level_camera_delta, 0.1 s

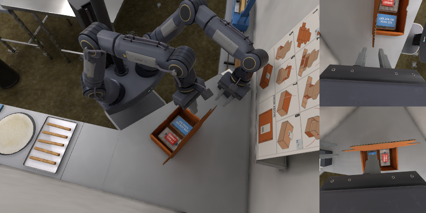R 115 629 266, 28 92 -27, -71 0 -71, 0. L 255 723 350, -26 94 -22, -71 -4 70, 30. Base. Camera 948, -2 91 41, 100 2 0

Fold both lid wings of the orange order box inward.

R533491479497500497500 L501500500 B500500500
